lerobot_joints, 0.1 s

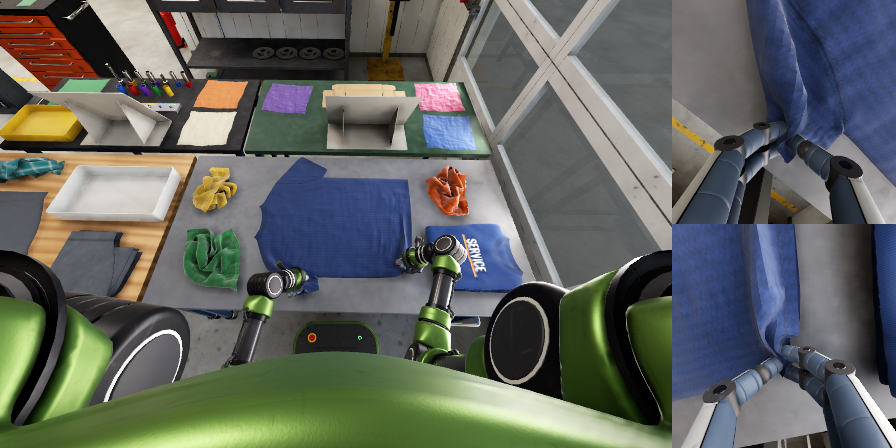R joints 24 -11 100 39 -97 79, 372 -275 833, 0 0 -100, -20 -98 0, 0, tips 0 -9 144, 12 5 146, -12 4 146. L joints -9 -32 116 31 -57 126, 295 140 843, 0 0 -100, 62 -78 0, 0, tips 0 9 145, 12 -5 146, -12 -5 146. Torso joints 736. Base. Head 0 62. Camera 96 0 1723, 47 0 -88, 0 -100 0
{"right_j1.pos": 23.9, "right_j2.pos": -11.5, "right_j3.pos": 100.0, "right_j4.pos": 39.1, "right_j5.pos": -96.8, "right_j6.pos": 79.5, "right_grip.pos": 0, "right_thumb_x.pos": 0.0, "right_thumb_y.pos": -9.1, "right_thumb_z.pos": 143.9, "right_index_x.pos": 11.5, "right_index_y.pos": 5.1, "right_index_z.pos": 145.6, "right_middle_x.pos": -11.5, "right_middle_y.pos": 4.4, "right_middle_z.pos": 145.9, "left_j1.pos": -8.6, "left_j2.pos": -31.8, "left_j3.pos": 115.9, "left_j4.pos": 31.5, "left_j5.pos": -56.7, "left_j6.pos": 125.8, "left_grip.pos": 0, "left_thumb_x.pos": 0.0, "left_thumb_y.pos": 8.7, "left_thumb_z.pos": 144.9, "left_index_x.pos": 11.5, "left_index_y.pos": -4.7, "left_index_z.pos": 146.0, "left_middle_x.pos": -11.5, "left_middle_y.pos": -4.7, "left_middle_z.pos": 146.4, "t1.pos": 735.9, "forward.pos": 0.0, "left.pos": 0.0, "turn_left.pos": 0.0, "pan.pos": 0.0, "tilt.pos": 62.0}

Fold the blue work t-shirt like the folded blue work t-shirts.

{"right_j1.pos": 23.3, "right_j2.pos": -10.4, "right_j3.pos": 102.1, "right_j4.pos": 39.4, "right_j5.pos": -99.1, "right_j6.pos": 82.1, "right_grip.pos": 0, "right_thumb_x.pos": 0.0, "right_thumb_y.pos": 13.4, "right_thumb_z.pos": 131.2, "right_index_x.pos": 11.5, "right_index_y.pos": -12.5, "right_index_z.pos": 136.8, "right_middle_x.pos": -11.5, "right_middle_y.pos": -13.8, "right_middle_z.pos": 136.6, "left_j1.pos": -7.8, "left_j2.pos": -29.4, "left_j3.pos": 119.6, "left_j4.pos": 29.9, "left_j5.pos": -62.6, "left_j6.pos": 128.8, "left_grip.pos": 0, "left_thumb_x.pos": 0.0, "left_thumb_y.pos": -15.9, "left_thumb_z.pos": 130.9, "left_index_x.pos": 11.5, "left_index_y.pos": 13.8, "left_index_z.pos": 136.6, "left_middle_x.pos": -11.5, "left_middle_y.pos": 15.0, "left_middle_z.pos": 136.1, "t1.pos": 735.9, "forward.pos": 0.0, "left.pos": -0.1, "turn_left.pos": 0.0, "pan.pos": 0.1, "tilt.pos": 62.0}
